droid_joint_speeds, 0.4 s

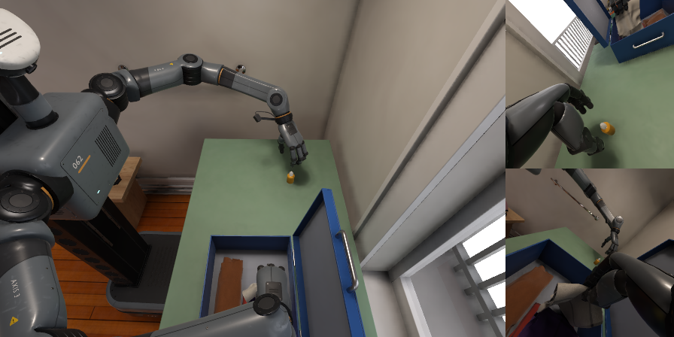R joints 56 67 -48 75 133 -79 -78, 595 -263 163, 0 27 -96, -1 96 27, 0, tips 16 37 124, 24 53 125, 6 54 125, -13 48 121. L joints 69 61 -76 64 -58 50 128, 675 206 137, 2 0 -100, -59 81 -1, 60, tips 16 -9 124, 27 -85 125, 6 -85 124, -16 -85 121. Torso joints 620. Base. Camera 585 -450 825, -5 65 -76, 100 5 -2

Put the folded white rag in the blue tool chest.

[-0.03, -0.02, 0.03, -0.14, -0.01, -0.09, -0.11, 1.00, 0.000, 0.000, 0.000, 0.000, 0.000, 0.000, 0.000, 0.000, 0.000, 0.000, 0.000, 0.000, 0.00, 0.00, 0.00, 0.00, 0.00, 0.00, 0.00, 0.37, 0.000, 0.000, 0.000, 0.000, 0.000, 0.000, 0.000, 0.000, 0.000, 0.000, 0.000, 0.000, 0.000, 0.000, 0.000, 0.000]
